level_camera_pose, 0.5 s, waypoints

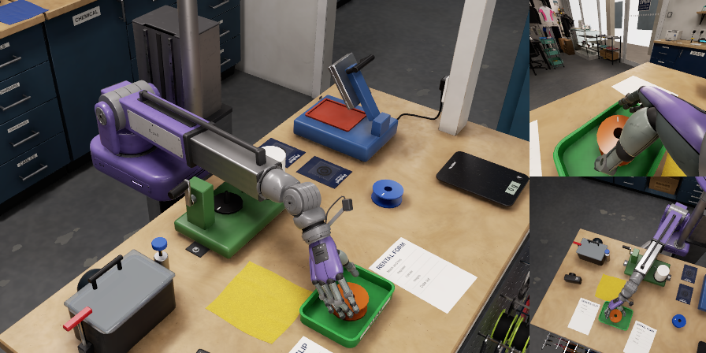R 206 1037 955, 59 80 -10, -14 -2 -99, 93, tips 15 -10 122, 21 103 119, 4 105 123, -13 106 119, -28 102 98. Camera 1096, 1 60 80, 100 -1 0
R551759489559580490486498401093t500500500i500500500m500500500r500500500l500500500

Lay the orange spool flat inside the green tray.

R544742490i500500499
